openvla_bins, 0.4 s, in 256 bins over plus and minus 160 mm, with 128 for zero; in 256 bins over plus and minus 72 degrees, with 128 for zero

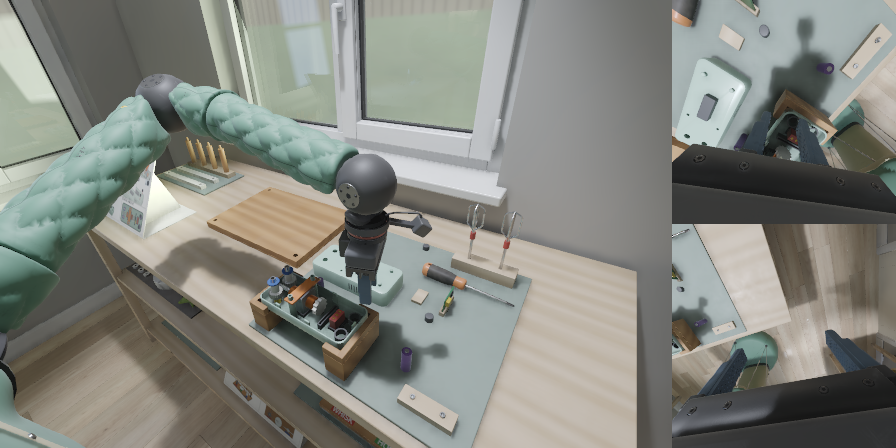R 324 111 222, 7 84 54, 74 32 -59, 110. L 58 116 587, 7 83 55, -29 55 -79, 37. Base. Camera 553, -7 -84 -54

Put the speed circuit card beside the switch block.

128 128 128 128 128 128 255 196 121 150 123 73 92 85 128 128 128
